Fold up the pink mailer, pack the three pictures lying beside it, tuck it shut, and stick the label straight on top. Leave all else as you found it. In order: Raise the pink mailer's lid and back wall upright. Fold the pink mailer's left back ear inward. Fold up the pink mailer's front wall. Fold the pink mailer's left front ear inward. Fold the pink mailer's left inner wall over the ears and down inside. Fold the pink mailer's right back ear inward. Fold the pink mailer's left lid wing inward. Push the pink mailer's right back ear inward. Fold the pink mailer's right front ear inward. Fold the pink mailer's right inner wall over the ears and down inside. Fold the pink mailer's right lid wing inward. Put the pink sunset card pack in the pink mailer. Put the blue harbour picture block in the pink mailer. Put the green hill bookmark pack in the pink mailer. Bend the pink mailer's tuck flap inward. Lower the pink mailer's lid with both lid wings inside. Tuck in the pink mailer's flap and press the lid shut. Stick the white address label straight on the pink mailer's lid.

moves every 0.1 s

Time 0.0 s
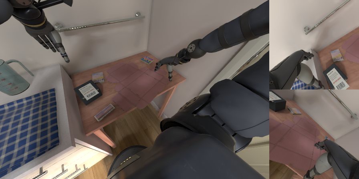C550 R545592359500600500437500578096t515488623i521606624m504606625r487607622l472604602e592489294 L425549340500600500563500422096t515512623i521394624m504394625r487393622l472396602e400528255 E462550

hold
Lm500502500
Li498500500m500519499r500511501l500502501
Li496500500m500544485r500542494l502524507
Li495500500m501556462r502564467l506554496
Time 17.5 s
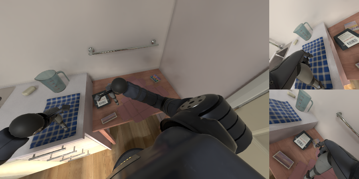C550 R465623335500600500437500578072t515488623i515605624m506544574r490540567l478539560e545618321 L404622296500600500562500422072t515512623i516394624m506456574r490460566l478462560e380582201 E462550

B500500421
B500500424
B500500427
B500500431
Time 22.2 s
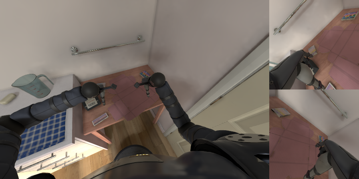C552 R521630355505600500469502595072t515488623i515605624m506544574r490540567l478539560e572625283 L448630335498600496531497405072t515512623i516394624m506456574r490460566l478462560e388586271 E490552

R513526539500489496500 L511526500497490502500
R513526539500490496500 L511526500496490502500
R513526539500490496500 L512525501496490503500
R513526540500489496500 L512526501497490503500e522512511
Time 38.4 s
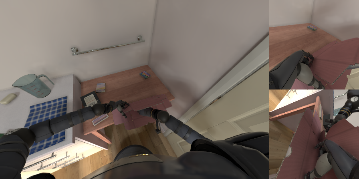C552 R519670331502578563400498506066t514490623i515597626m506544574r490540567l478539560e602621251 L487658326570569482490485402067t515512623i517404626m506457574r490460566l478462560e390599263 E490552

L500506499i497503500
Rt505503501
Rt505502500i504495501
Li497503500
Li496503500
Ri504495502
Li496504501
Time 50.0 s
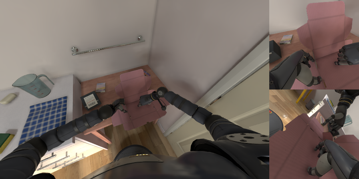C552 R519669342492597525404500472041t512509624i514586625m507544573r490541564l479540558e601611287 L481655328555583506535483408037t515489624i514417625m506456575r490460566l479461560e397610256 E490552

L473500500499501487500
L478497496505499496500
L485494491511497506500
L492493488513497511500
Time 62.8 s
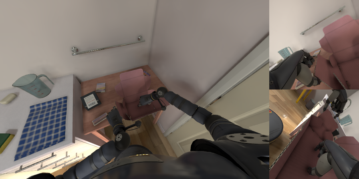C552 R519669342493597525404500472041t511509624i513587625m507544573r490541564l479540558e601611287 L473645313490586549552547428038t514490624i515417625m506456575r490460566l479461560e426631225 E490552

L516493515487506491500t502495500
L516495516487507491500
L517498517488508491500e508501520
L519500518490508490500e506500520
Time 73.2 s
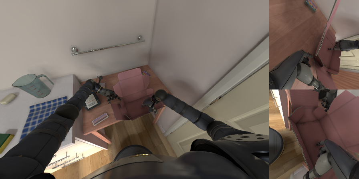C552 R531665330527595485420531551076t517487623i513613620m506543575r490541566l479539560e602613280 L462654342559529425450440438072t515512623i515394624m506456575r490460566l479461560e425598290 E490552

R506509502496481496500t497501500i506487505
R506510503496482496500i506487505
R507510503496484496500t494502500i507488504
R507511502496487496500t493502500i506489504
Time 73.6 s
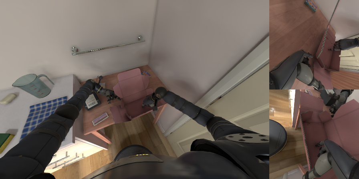C552 R532665333531595492410532530073t518487623i515606623m506543575r490541566l479539560e602611285 L462654342559529425450440438072t515512623i515394624m506456575r490460566l479461560e425598290 E490552

hold
R506511498t494501500i505491503
R506511497497498495500t494502500i504492502
Ri503493502
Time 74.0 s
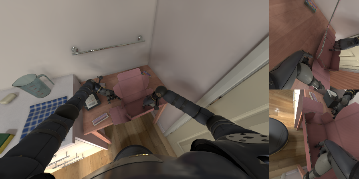C552 R532665334531595493408531525069t516488623i517601625m506543575r490541566l479539560e602610286 L462654342559529425450440438072t515512623i515394624m506456575r490460566l479461560e425598290 E490552

Rt495503500
Rt496504501i502493502
Rt497504500
hold
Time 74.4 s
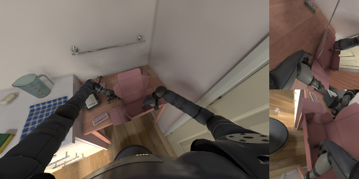C552 R532665333531595493408532525067t514490623i517601625m506543575r490541566l479539560e602610285 L462654342559529425450440438072t515512623i515394624m506456575r490460566l479461560e425598290 E490552

Ri501493502
Ri501493501
Rt497500500
Ri501494501
Rt498500500
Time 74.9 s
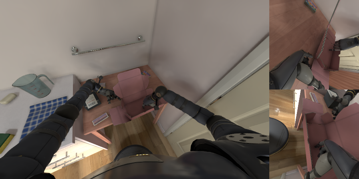C552 R532665333531595493408532524065t515492623i516601625m506543575r490541566l479539560e602610286 L462654342559529425450440438072t515512623i515394624m506456575r490460566l479461560e425598290 E490552

hold
Rt498501500i501493502
Ri501492502
Ri501491502
Rt499500500
hold
hold
Rt499501500
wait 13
L499500499503498502500
L497500496507495504500
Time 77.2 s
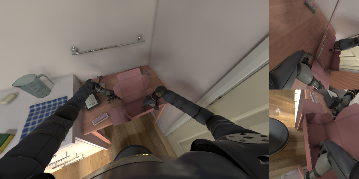C552 R531665333531595493408531524065t516492623i516600625m506543575r490541566l479539560e602610285 L462654342560531426452440436072t515512623i515394624m506456575r490460566l479461560e422601287 E490552

Rt498501501i501491502 L494500492510494506500
L494499490512493507500
L496498490513492507500
Rt498502500 L496498490514492507500
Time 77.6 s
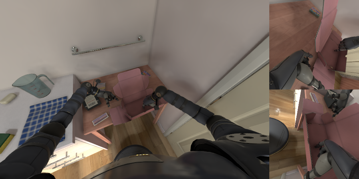C552 R532665333531595493408532524067t515490623i515600625m506543575r490541566l479539560e602610286 L459654338562550440466448421072t515512623i515394624m506456575r490460566l479461560e409610270 E490552

L496498490514492507500
L495499490513492507500
L496499490513492507500e479502467
L496499490513492507500
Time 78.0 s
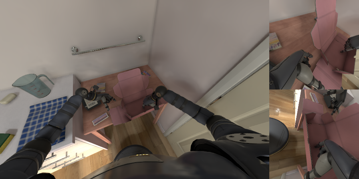C552 R532665333531595493408532524066t515491623i515600625m506543575r490541566l479539560e602610286 L457654334562568461482463409072t515512623i515394624m506456575r490460566l479461560e400613254 E490552

L496500489513492507500
Rt499501500 L495501489514492507500
L494503490513491506500
L494505490513490505500
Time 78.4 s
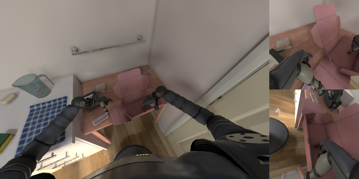C552 R532665333531595493408531524065t516492623i515600625m506543575r490541566l479539560e602610286 L454655329557581484498482402072t515512623i515394624m506456575r490460566l479461560e394613239 E490552

L494508489513490504500
L493510489513489503500
L493512489512488502500
L493512489512488501500
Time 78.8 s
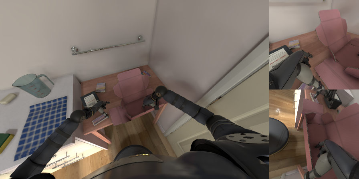C552 R532665333531595493408531524065t516492623i515600625m506543575r490541566l479539560e602610286 L451658325553584510515502401072t515512623i515394624m506456575r490460566l479461560e396616222 E490552

L494513490513488501500
L495514491512489501500
L502513496510490499500
Ri501491502 L508511502507491497500
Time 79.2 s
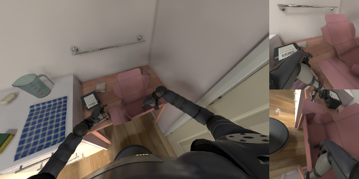C552 R532665333531595493408532524065t516492623i515600625m506543575r490541566l479539560e602610286 L449663321549580534531520407072t515512623i515394624m506456575r490460566l479461560e410622206 E490552

L512504507502495496500
L513494509498500495500
R506511499t498501500 L512485511495504494500
L510480511493506494500
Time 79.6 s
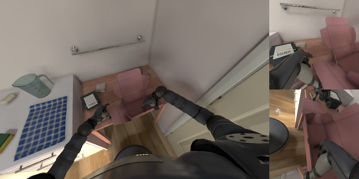C552 R532665333531595493408531524065t517491623i515600625m506543575r490541566l479539560e602610286 L454661324555576534534517408072t514513623i515394624m506456575r490460566l479461560e413624209 E490552

L512482513490506493500
L514486515487506492500
Rt495502501 L513490514488505492500
L510493511491504494500t502498501
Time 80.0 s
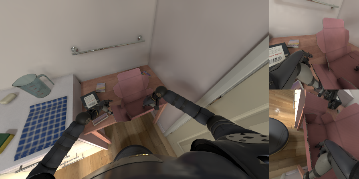C552 R532665333530595493408531524066t516491623i515601625m506543575r490541566l479539560e602610286 L460654329566573517527498404073t514513623i515394624m506456575r490460566l479461560e405622222 E490552

R506511499497499495500t496502500 L506497506494502497500
L502499503
hold
hold
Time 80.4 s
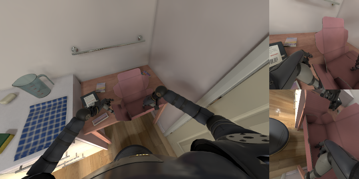C552 R532665333530595493408531524065t514492623i515600625m506543575r490541566l479539560e602610286 L461653330568572512525492404072t515512623i515394624m506456575r490460566l479461560e404622226 E490552

hold
Rt499500500
L501501502
L501502503
hold
Rt499501501 L501501503
hold
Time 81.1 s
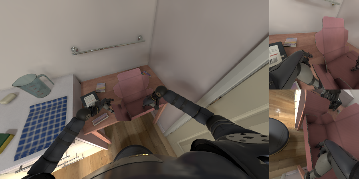C552 R532665333530595493408531524065t515491623i515600625m506543575r490541566l479539560e602610286 L461653330568572512525493404072t516512623i515394624m506456575r490460566l479461560e405622226 E490552

Rt500501500
Lt499500500
hold
hold
Rt499501501
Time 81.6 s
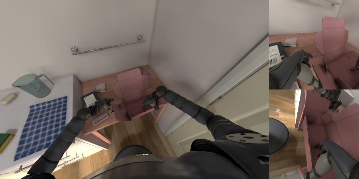C552 R532665333530595493408531524065t515492623i515600625m506543575r490541566l479539560e602610286 L461653331568572512525492404072t515512623i515394624m506456575r490460566l479461560e405622226 E490552

Le491494503
Le481487508
Rt500502500i502492502 Lt501500500e476483511
Le477482512
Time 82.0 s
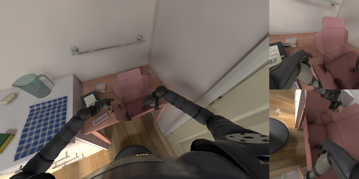C552 R532665333530595493408531524067t515490623i515600625m506543575r490541566l479539560e602610286 L461653331568572512525493404072t515512623i515394624m506456575r490460566l479461560e398617229 E490552

Rt499502500 Le479482512
Le483484511
hold
hold
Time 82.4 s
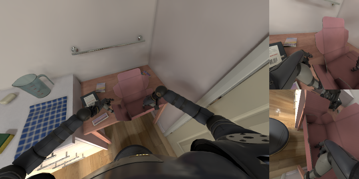C552 R532665333530595493408531524065t516491623i516600625m506543575r490541566l479539560e602610286 L461653331568572512525493404072t515512623i515394624m506456575r490460566l479461560e391611233 E490552

hold
Ri501492501
hold
Ri501493501
R506511499498498495500i501492502 L503501503497500498500
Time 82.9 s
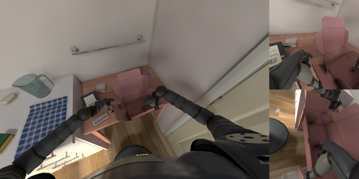C552 R532665333530595493408531524065t516491623i516600625m506543575r490541566l479539560e602610286 L461653331568572512525492404072t515512623i515394624m506456575r490460566l479461560e391611233 E490552

R507511499498497495500i501491502 L507502506493500495500
R507511499498497495500 L510503510488500493500
R506511500498497495500t498501500i501491502 L511504513485501491500
R507511500498497495500 L512505514484501491500
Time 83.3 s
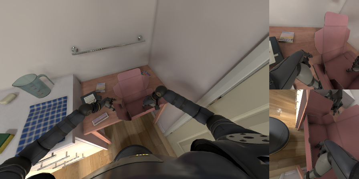C552 R532665334531595494407531521065t516491623i515600625m506543575r490541566l479539560e602610286 L465654333576565501523475406072t515513623i515394624m506456575r490460566l479461560e392611242 E490552

L513505513484501491500
R507511499 L516506514486504491500
L518507516487508491500
Rt497500500 L520503511489505491500
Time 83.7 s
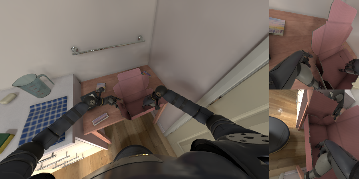C552 R532665334531595495407531519065t516492623i515600625m506543575r490541566l479539560e602610286 L472656339584552482511452413073t515513623i515394624m506456575r490460566l479461560e398611254 E490552

Ri502492502 L521498502490498492500
Ri502492502 L517496496492491493500t500499500
L513495493493486494500t501499500
Rt498501500 L510496493494484494500
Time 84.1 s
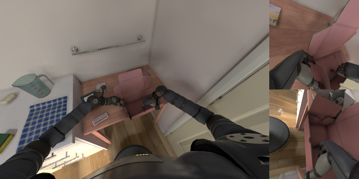C552 R532665334531595495407531519065t515491623i515599625m506543575r490541566l479539560e602610286 L479654338591539487514440421071t514511623i515393623m506456575r490460566l479461560e401613254 E490552

L510497496495483495500
L510498497495482497500i500502501
L511499497496482499500t502502499
L512500497499483503500i500503501
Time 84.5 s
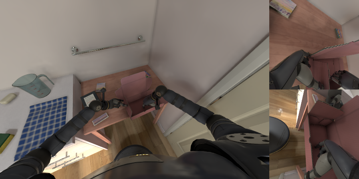C552 R532665334531595495407531519064t515492623i515599625m506543575r490541566l479539560e602610286 L482653337594534506528435430071t514510623i515393623m506456575r490460566l479461560e404618246 E490552

L513501498502483506500
L513501499504483508500t502502499i500503501
L513501500504484509500t503500500e532518485
L512502500506487511500t503499500i500503501e531515488
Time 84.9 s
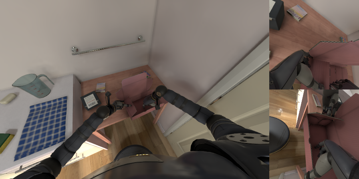C552 R532665334531595495407531519064t515492623i516598626m506543575r490541566l479539560e603610286 L486653337586542530551441438070t515510622i515394623m506456575r490460566l479461560e415626239 E490552

Rt499501500i501494501 L511502500509490513500t503498501
L510503500511493514500
L509503500511495515500
L508503500510498516500t499499500i501504501
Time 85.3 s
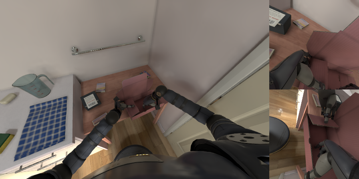C552 R532665334531595495407531519064t515492623i516598626m506543575r490541566l479539560e602610286 L489655337570553548570463439069t519509623i515393623m506456575r490460566l479461560e426631234 E490552

Rt499500500 L507503499508500517500t498499500
Rt500501500 L506503499507501516500t496499500
Rt500501500 L505502500506502513500t495499500e505501502
Rt500501500 L504501501504502509500t494499500e501500503
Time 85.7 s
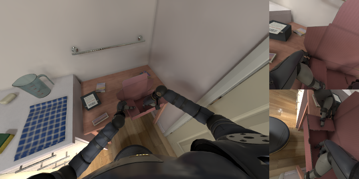C552 R532665334530595495407531519063t516492623i515597626m506543575r490541566l479539560e603610286 L490656336558562553576485436067t520507623i513395623m506456574r490460566l479461560e430632233 E490552

L503501502502501505500i503503502
L503500502t493500500i504505502
Li504507502
Rt498501500 Lt493500499i505508502
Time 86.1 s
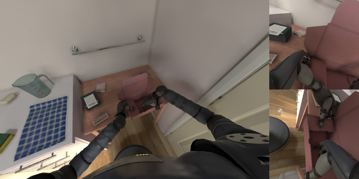C552 R532665334530595495407531519063t516492623i515597626m506543575r490541566l479539560e603610286 L490657336556563554576487437066t518507624i514396624m506457574r490460566l479461560e431632233 E490552

Lt493500499i504507503
Rt498500500 Li504508503
Li504510503
L505500501i504511503
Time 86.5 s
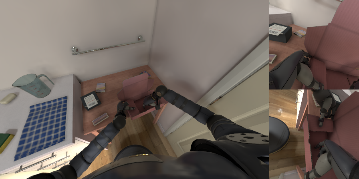C552 R532665334530595495407531519064t516491623i515596626m506543575r490541566l479539560e603610286 L489657336555563554576487437066t515508623i515397624m506457574r490460566l479461560e431632233 E490552

Rt498501500 L508500498501501504500
L509501497502502507500i504510503
Rt497502500 L508503497501505512500i503511503
Ri502496501 L507504498499507516500
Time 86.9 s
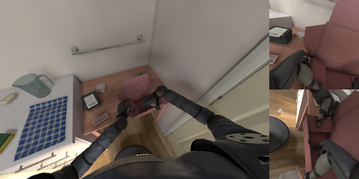C552 R533665334530595495407531520063t517491623i515595626m506543575r490541566l479539560e603610286 L490658335550567554577494436066t515508623i516397625m506456574r490460566l479461560e432632233 E490552

L507503500499507515500m500500502
Ri502497501 L507502500500506511500
L507500500500504507500
Rt496503501i502498501
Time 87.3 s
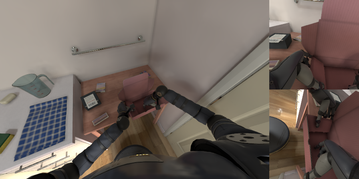C552 R533665334530595495407531520063t516491623i515594626m506543575r490541566l479539560e603610286 L490659335543575551574503433065t517507623i515398625m506456575r490460566l479461560e433632235 E490552

hold
Ri502499500 Lm501500500
Rt496503500i502500500
Rt496504500i502501500 Lm500500499
Lt493501499
Ri502502500
Rt497503501 L505500500500501502500
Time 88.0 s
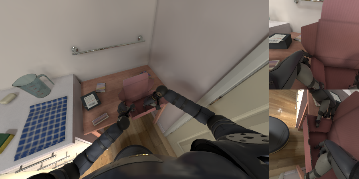C552 R533665334530595495407531520063t515491623i515594627m506543575r490541566l479539560e603610286 L490659335543575551574503433065t516507623i515397625m506456574r490460566l479461560e433632235 E490552

Ri503503500 L504500499500497501500e505501501
Ri503504499 L503501498499493501500
Rt496503500 L501502498499491500500
Ri502505499 L501501496500489500500
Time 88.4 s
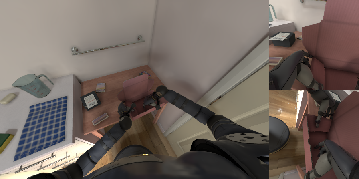C552 R533665334531595495407531520064t514490623i517595626m506543575r490541566l479539560e603610286 L489659334538574555581501442065t513508622i518400626m506456574r490460566l479461560e437633234 E490552

Rt498502500i501505499 L500501493501487502500
Rt498502500 L500501492502488504500t499499500
Ri500506498 L501501493502491504500
Rt499501500 L500502497501494503500t499501500i498497499
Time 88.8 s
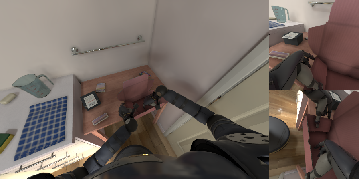C552 R532665334531595495407531520063t514492623i516595626m506543575r490541566l479539560e602610286 L489658332526574562590504457059t514506623i519408627m506456574r490460566l479461560e445634232 E490552

Li497489497
Rt500501500 Lt499502500i497487497
Rt500501500i500505499 L500502501
Ri500504499 L500502501
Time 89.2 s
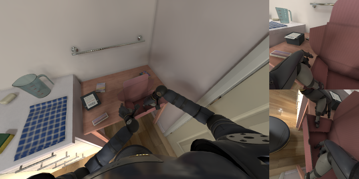C552 R533665334531595495407532519063t514492623i516595626m506543575r490541566l479539560e602610286 L489658331524574563591505459065t515506623i516396624m506456574r490460566l479461560e446634232 E490552

Ri500504500
Rt500501500i500503500 Li500499500
Ri500503500 L500502500501500502500t499488502i500510501
L502501497503497504500t499483502i499516502
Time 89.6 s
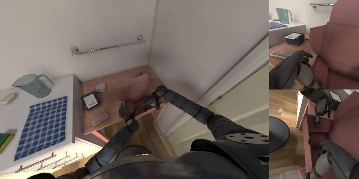C552 R532665334531595495407531519062t515492622i516594626m506543575r490541566l479539560e602610286 L489658331524574564591506459064t516505624i515397624m506456574r490460566l479461560e446634231 E490552

Rt501500500 L504499494506496507500t499485501i500512501
R503511499498500495500 L506497493509497511500t499488500i500512500
L507496493509500513500t498497500i500501500e502500501
L507497496508506513500t498488500i501514500m500500498r500500499l500500499e493500504
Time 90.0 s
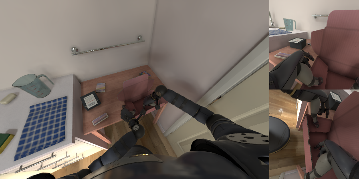C552 R532665334531595494407532519062t516491622i516594626m506543575r490541566l479539560e602610287 L491656328511568572590524464042t519492625i515413626m506456574r490460566l479461560e449634231 E490552

L507498500506511512500t498471496i502531496m500500497r500500497l501500497
L507498501504513512500t500456488i504546487m500500497
L507499502501513511500t496503500i499497500m500501500r500500499l501500500
R504511499 L506501504495513509500t496523502i499477503m500500502r500500502l500500502
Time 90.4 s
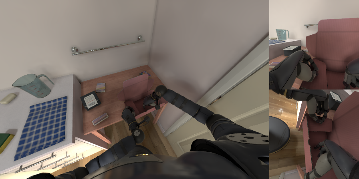C552 R532665334531595494407532519062t516491622i515594626m506543575r490541566l479539560e602610287 L495655327512566574577542451000t519460619i517447620m506457571r490460563l479461557e443634232 E490552

L506502505490513507500t496533505
L506502504487513505500t496524501m500500502r500500502
Rt501501500 L505502504486513504500t495516499m500500501
L505503504486512504500e490497512
